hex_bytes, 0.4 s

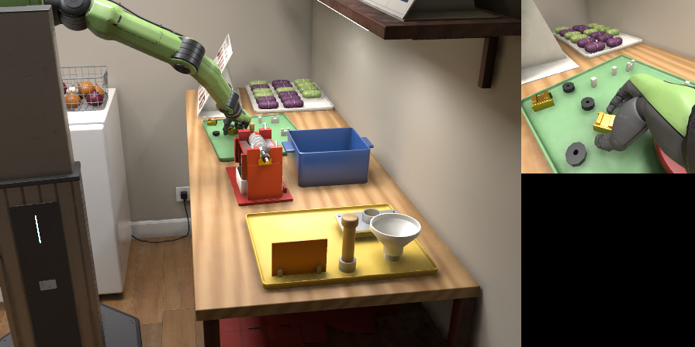R -111 738 2072, -33 86 39, 75 -1 66, 27, tips 15 18 124, 15 76 125, 6 44 74, -10 40 66. Base. Camera 763, 0 40 91, 100 1 0

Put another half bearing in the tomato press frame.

800805804800800800E6F7FF89B800800766800800800800800800800800800800
